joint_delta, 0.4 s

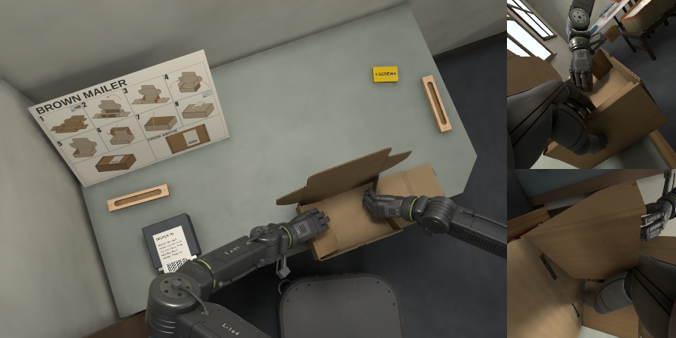R joints 30 36 -75 91 60 -20 -72, 438 -33 766, 58 15 -80, -22 97 2, 0, tips 13 33 104, 16 46 104, 3 42 104, -10 43 102, -23 41 92. L joints 63 57 -118 106 8 5 42, 364 140 808, 8 -24 -97, -31 92 -25, 37, tips 12 -17 104, 17 -66 105, 3 -67 104, -10 -67 102, -23 -68 91. Torso joints 800. Base. Camera 295 308 2092, 18 -2 -98, -8 -100 1

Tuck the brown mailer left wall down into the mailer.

R503495487481517518479500t501511496i500494498m501497499r500500500l500500500 L544468440474498510515476t501484497i500511499m500509499r500507500l500509500 T499 B500500500
